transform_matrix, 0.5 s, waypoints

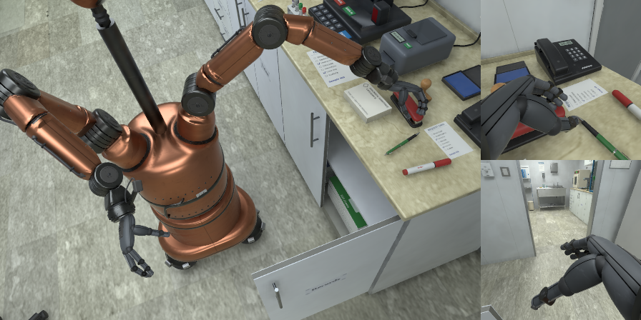R 530 -63 1049, 48 60 -64, 81 -58 7, 81, tips 13 -10 103, 18 89 104, 3 90 105, -11 90 102. L 372 748 965, 72 -7 -69, -10 -100 0, 30, tips 13 -18 104, 18 -61 105, 3 -61 105, -9 -61 102. Camera 921 137 1832, -58 7 -81, 33 93 -15
right matrix: 0.332 0.812 0.481 0.530 0.553 -0.580 0.597 -0.063 0.764 0.068 -0.642 1.049; gripper: 0.081; thumb: 0.013 -0.010 0.103; index: 0.018 0.089 0.104; middle: 0.003 0.090 0.105; ring: -0.011 0.090 0.102
left matrix: 0.691 -0.098 0.717 0.372 -0.070 -0.995 -0.068 0.748 0.720 -0.003 -0.694 0.965; gripper: 0.030; thumb: 0.013 -0.018 0.104; index: 0.018 -0.061 0.105; middle: 0.003 -0.061 0.105; ring: -0.009 -0.061 0.102

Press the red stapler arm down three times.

right matrix: 0.332 0.812 0.481 0.530 0.554 -0.580 0.597 -0.062 0.764 0.068 -0.642 1.049
left matrix: 0.692 -0.094 0.716 0.353 -0.062 -0.996 -0.070 0.755 0.719 0.004 -0.695 0.997; gripper: 0.044; thumb: 0.013 -0.011 0.104; index: 0.018 -0.067 0.105; middle: 0.003 -0.068 0.105; ring: -0.012 -0.071 0.102
